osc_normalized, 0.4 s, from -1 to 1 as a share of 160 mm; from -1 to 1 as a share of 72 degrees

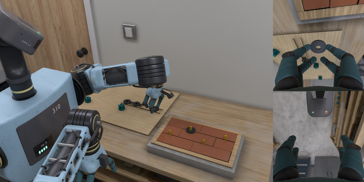R 284 -21 211, 0 0 -100, 0 100 0, 112, tips 19 -66 131, 19 66 131, -19 66 131, -19 -66 131. L 196 529 106, -23 4 -97, -11 -99 -1, 36, tips 19 26 131, 19 -26 131, -19 -13 128, -19 13 128. Base. Camera 676 -406 832, -44 73 -52, 88 47 -7

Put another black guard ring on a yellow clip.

[0.000, -0.002, 0.000, 0.000, 0.000, 0.000, -1.00, 0.000, 0.000, 0.000, 0.000, 0.000, 0.000, 0.000, 0.000, 0.000, 0.000, 0.000, 0.000, 0.376, -0.371, -0.012, 0.005, -0.005, -0.033, 0.62, 0.000, 0.000, 0.000, 0.000, 0.000, 0.000, 0.000, 0.000, 0.000, 0.000, 0.000, 0.000, 0.000, 0.000, 0.000]
